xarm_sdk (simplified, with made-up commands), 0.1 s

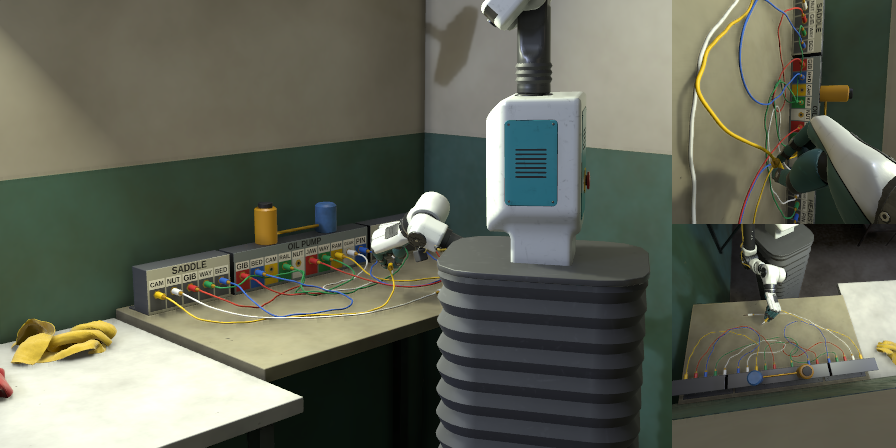R 362 -363 901, 10 -67 -73, 99 15 0, 2, tips 14 33 125, 16 56 127, 6 45 63, -10 43 56, -22 42 51. Base. Camera -166 1759 1442, 29 -94 -20, -96 -30 -1
arm.set_servo_cartesian([361.6, -363.2, 900.7, 180.0, 42.8, 98.4])
arm.set_gripper_position(19)
arm.move_thumb(14.1, 33.2, 125.2)
arm.move_index(15.9, 55.9, 126.7)
arm.move_middle(6.1, 44.9, 62.8)
arm.move_ring(-10.1, 43.4, 55.5)
arm.move_little(-21.7, 41.6, 50.8)
base.move(0.0, 0.0, 0.0)

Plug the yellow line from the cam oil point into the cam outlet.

arm.set_servo_cartesian([390.3, -357.6, 904.3, 180.0, 42.2, 107.4])
arm.set_gripper_position(0)
arm.move_thumb(16.1, 48.6, 120.8)
arm.move_index(18.2, 39.6, 121.4)
arm.move_middle(6.2, 44.7, 63.1)
arm.move_ring(-10.2, 43.7, 55.2)
arm.move_little(-21.3, 41.5, 50.9)
base.move(0.0, 0.2, 0.0)
